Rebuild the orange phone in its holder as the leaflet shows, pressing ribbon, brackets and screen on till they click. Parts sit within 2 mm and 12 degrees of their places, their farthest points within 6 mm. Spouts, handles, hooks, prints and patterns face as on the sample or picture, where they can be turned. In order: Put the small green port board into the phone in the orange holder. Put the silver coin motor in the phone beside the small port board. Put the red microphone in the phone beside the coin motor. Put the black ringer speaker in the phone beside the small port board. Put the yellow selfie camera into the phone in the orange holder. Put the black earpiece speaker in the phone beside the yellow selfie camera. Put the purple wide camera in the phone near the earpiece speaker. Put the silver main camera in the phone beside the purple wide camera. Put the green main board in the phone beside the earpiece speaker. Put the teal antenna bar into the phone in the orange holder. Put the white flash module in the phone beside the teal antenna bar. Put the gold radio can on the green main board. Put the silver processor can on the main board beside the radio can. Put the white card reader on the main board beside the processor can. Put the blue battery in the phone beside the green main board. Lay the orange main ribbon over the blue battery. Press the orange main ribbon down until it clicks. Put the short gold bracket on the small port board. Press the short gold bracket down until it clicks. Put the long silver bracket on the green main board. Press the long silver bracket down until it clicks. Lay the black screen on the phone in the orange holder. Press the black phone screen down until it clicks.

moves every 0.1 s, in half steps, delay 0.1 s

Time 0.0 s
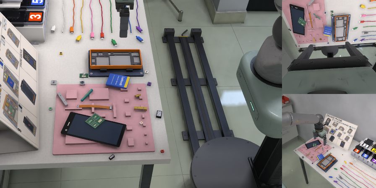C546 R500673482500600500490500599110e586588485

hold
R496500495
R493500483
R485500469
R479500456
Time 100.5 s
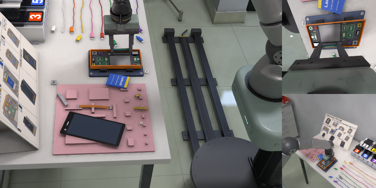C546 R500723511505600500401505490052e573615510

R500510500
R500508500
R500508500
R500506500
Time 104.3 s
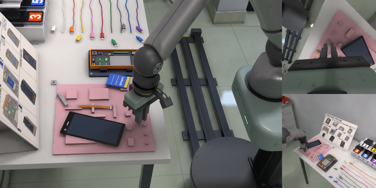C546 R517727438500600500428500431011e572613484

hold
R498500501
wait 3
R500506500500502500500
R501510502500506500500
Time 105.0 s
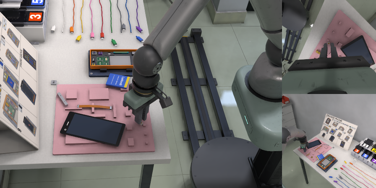C546 R517727438500600500428500431011e572613484

R501510502
R500508500
R499508498
R499506498
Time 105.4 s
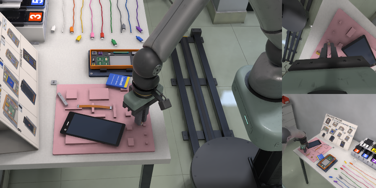C546 R517729438500600500426500433011e571613484

hold
R500508500500500500497
hold
hold
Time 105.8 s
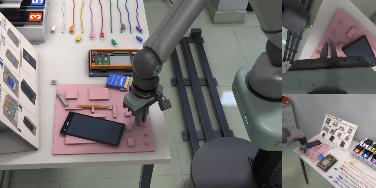C546 R518729439500600501426501433006e571613483

hold
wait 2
R496504495498500501505
R496498495496500501500
R497492497493500496500
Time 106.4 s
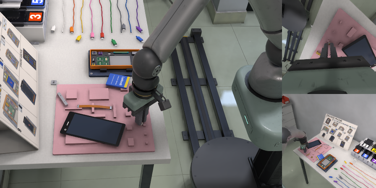C546 R517729438501600501426501433011e571614483

R500488500486500489500
R501488502481500485500
R504488499477500480503
R505490494475500478500
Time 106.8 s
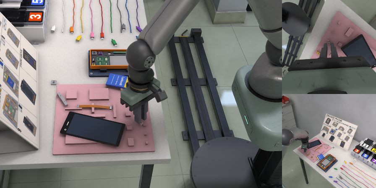C546 R517726438510599489426500433014e570615489

R506494492475500478500
R506500492477500480500
R506504492480498481500
R503504497486500489500
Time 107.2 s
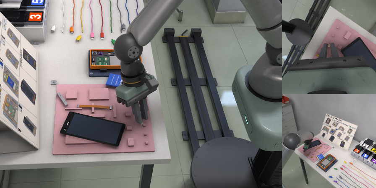C546 R519726437525593472426500433014e564620498

hold
R502500499
hold
hold
R502506499
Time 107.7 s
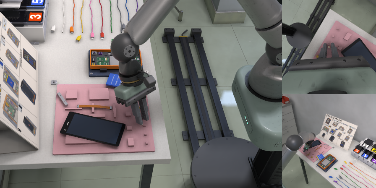C546 R519726436528591468426499433014e562622501

R502512499502498499500
R502512499
R499508498
R500506500
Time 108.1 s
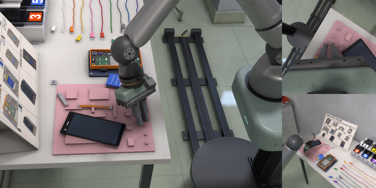C546 R519728436528591469426500432014e561623501

R500506500
hold
hold
R500500500500500500494
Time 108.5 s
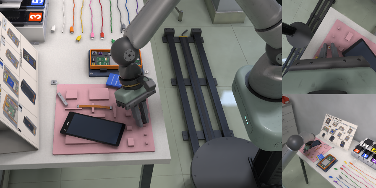C546 R519729436528591469426500432014e560623501

hold
hold
hold
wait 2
R500488500
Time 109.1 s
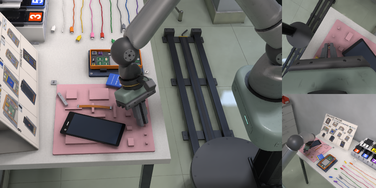C546 R519729436528591469426500432008e560624501

R499474502
R494458514499506498500
R489452533501514498500
R478462559503518497500
